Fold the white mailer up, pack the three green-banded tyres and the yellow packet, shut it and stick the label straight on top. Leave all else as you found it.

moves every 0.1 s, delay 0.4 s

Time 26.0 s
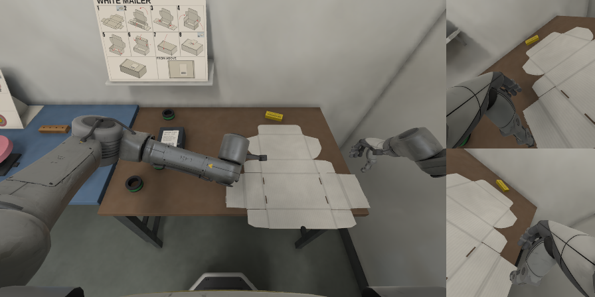C552 R635662363500599488499512599059t513513634i525588635m506589635r489589631e644543287 L516662355503599486498487401097t509505634i525392636m506393635r489392632e425589323 E500552

hold
hold
hold
hold
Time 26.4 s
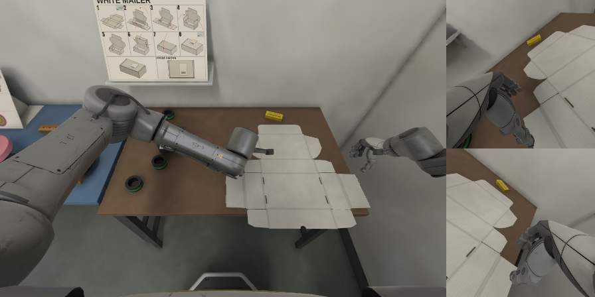C552 R635662363500599488499512599059t513513634i525588635m506589635r489589631e644543287 L519662361500599487501487401097t509505634i525392636m506393635r489392632e436574330 E500552

hold
L499499499
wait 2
R499502499 L498502499t500498500i500502500m500503501r500501500
R499506499 L498507499t501495500i500505500m500507501r500505500
R499513499 L499513499t501492500i500508500m500510500r500508500
R499518499 L499518499t502491500i500509500m500511500r500510500
R500521499 L499521499t502490500i500510500m500510500r500510500
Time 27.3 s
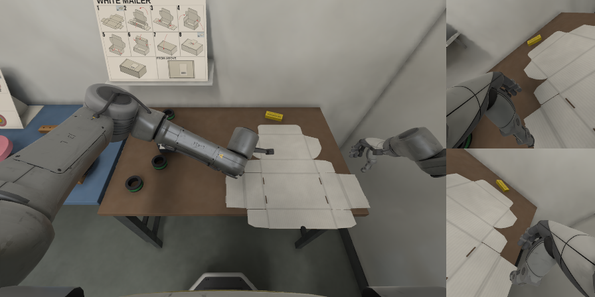C552 R635662363500599488499512599059t513513634i525588635m506589635r489589631e645543287 L519662361500599488501488401097t509505634i525392636m506393635r489392632e436573330 E500552

R500520499 L499521499t502490500i500510500m500505500r500510500e506514495
R499520499 L498521499t501497500i500503500m500505500r500504500e506514495
R498520499 L498520499501499499500t500497500i500503500r500503500e506514495
R499519499 L499520499m500501500
